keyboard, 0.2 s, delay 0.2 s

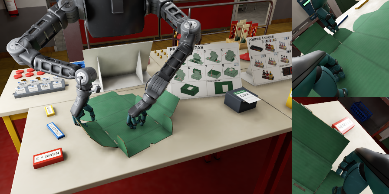R -283 624 832, 27 94 20, -76 33 -56, 29, tips 15 25 124, 23 69 125, 6 68 125, -10 41 66. L -58 658 845, 3 100 0, 93 -2 36, 23, tips 15 -28 123, 24 -66 123, 6 -66 124, -10 -42 60. Base. Camera 1474, -1 51 86, 100 3 0

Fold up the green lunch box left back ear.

R> a1 f13 j1 index 0 3 1 L> x1
